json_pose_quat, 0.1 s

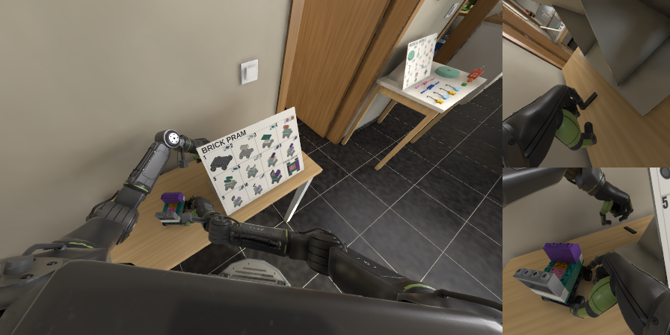R 315 283 791, -9 73 -68, 99 12 0, 53, tips 17 1 124, 16 95 125, 6 43 73, -10 41 65, -21 39 58. L 565 266 816, 17 6 -98, -54 84 -4, 16, tips 17 -25 107, 17 -67 107, 7 -44 74, -10 -40 66, -22 -39 59. Base. Camera 96 11 1424, 59 6 -81, 11 -99 0
{"right": {"position": [0.315, 0.283, 0.791], "rotation": [0.300, -0.608, -0.686, -0.265], "gripper": 0.053, "thumb": [0.017, 0.001, 0.124], "index": [0.016, 0.095, 0.125], "middle": [0.006, 0.043, 0.073], "ring": [-0.010, 0.041, 0.065], "little": [-0.021, 0.039, 0.058]}, "left": {"position": [0.565, 0.266, 0.816], "rotation": [0.090, -0.280, 0.956, 0.008], "gripper": 0.016, "thumb": [0.017, -0.025, 0.107], "index": [0.017, -0.067, 0.107], "middle": [0.007, -0.044, 0.074], "ring": [-0.010, -0.040, 0.066], "little": [-0.022, -0.039, 0.059]}, "base": [0.000, 0.000, 0.000]}

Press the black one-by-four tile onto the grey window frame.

{"right": {"position": [0.315, 0.281, 0.789], "rotation": [0.298, -0.609, -0.686, -0.265], "gripper": 0.038, "thumb": [0.015, 0.004, 0.124], "index": [0.015, 0.092, 0.125], "middle": [0.006, 0.044, 0.073], "ring": [-0.010, 0.041, 0.064]}, "left": {"position": [0.601, 0.231, 0.809], "rotation": [0.077, -0.320, 0.944, 0.022], "gripper": 0.015, "thumb": [0.016, -0.025, 0.106], "index": [0.017, -0.068, 0.108], "ring": [-0.010, -0.040, 0.065], "little": [-0.021, -0.039, 0.059]}}
